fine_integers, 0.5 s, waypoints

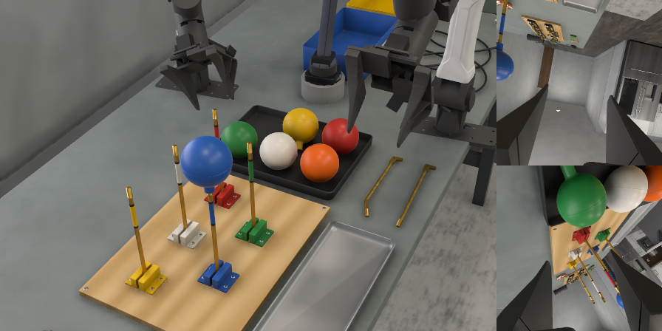R 288 -141 126, 60 42 -68, -21 90 37, 75. L 501 229 263, 90 -14 -41, 14 99 -1, 75. Camera 1339 393 842, -73 -32 -60, -37 93 -4
28774,-14083,12593,-906,23872,5637,7500,50094,22931,26300,1352,19885,-1067,7500

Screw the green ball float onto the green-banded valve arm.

29744,-11910,10211,-3346,23396,4297,7500,50090,22925,26278,1364,19870,-1077,7475
